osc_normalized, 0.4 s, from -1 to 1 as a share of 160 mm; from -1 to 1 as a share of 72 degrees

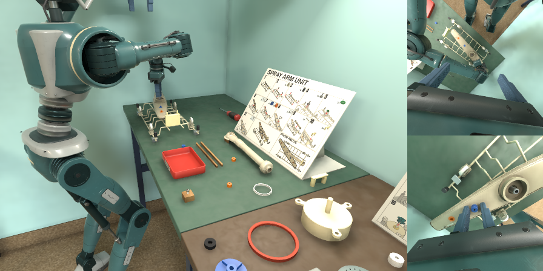R 462 38 99, 0 0 -100, -81 -59 0, 25. L 351 -27 493, 0 2 -100, -1 100 2, 110. Base. Camera -358 -994 466, 68 60 -42, 66 -75 0

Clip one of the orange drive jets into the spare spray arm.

[0.000, -0.001, 0.046, 0.000, 0.000, 0.000, 0.55, 0.000, 0.000, 0.000, 0.000, 0.000, 0.000, -1.00, 0.000, 0.000, 0.000]
